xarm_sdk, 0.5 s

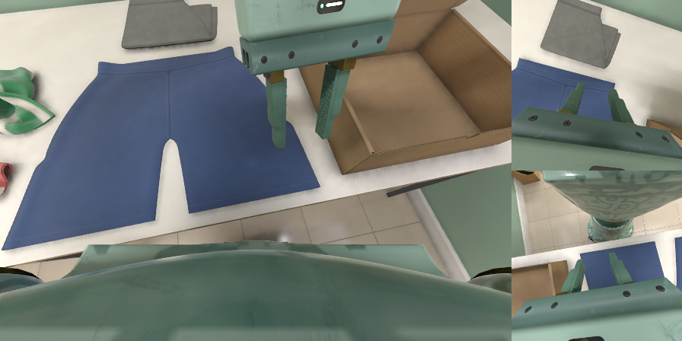R 337 -54 192, -42 -10 -90, -24 97 0, 45. L 685 147 221, 50 13 -85, 24 -97 -1, 45. Base. Head 0 69. Camera 221 -1 362, 36 0 -93, 0 -100 0
right.set_servo_cartesian([336.9, -54.4, 192.0, 179.8, -25.3, -165.8])
right.set_gripper_position(348)
left.set_servo_cartesian([684.5, 146.7, 220.9, -179.4, -31.3, 13.7])
left.set_gripper_position(348)
base.move(0.0, 0.0, 0.0)
head.move(0.0, 68.8)

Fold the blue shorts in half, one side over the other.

right.set_servo_cartesian([336.3, -53.9, 192.3, 179.9, -25.3, -165.9])
left.set_servo_cartesian([683.9, 147.3, 221.4, -179.5, -31.3, 13.7])
base.move(15.0, -22.7, -2.1)
head.move(0.0, 68.7)
